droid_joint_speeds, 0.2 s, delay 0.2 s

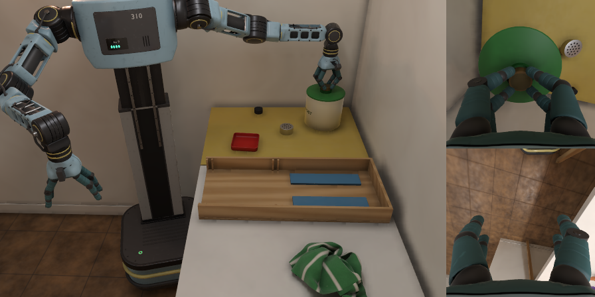R joints 58 30 -59 74 60 -94 -54, 552 -194 220, 0 0 -100, 0 100 0, 112, tips 19 -66 131, 19 66 131, -19 66 131, -19 -66 131. L joints -43 51 74 49 54 -88 15, 29 767 188, 0 0 -100, 1 -100 0, 15, tips 19 15 130, 19 -16 130, -19 -18 130, -19 17 131. Torso joints 823. Base. Camera 1435 85 928, -81 13 -57, 19 98 -4

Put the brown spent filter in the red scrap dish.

[0.00, 0.00, 0.00, 0.00, 0.00, -0.01, 0.00, 0.00, 0.000, 0.000, 0.000, 0.000, 0.000, 0.000, 0.000, 0.000, 0.000, 0.000, 0.000, 0.000, -0.16, -0.25, 0.15, 0.59, 0.09, -0.25, 0.24, 0.99, 0.000, 0.000, 0.000, 0.000, 0.000, 0.000, 0.000, 0.000, 0.000, 0.000, 0.000, 0.000, -0.002, 0.000, 0.000, 0.00]
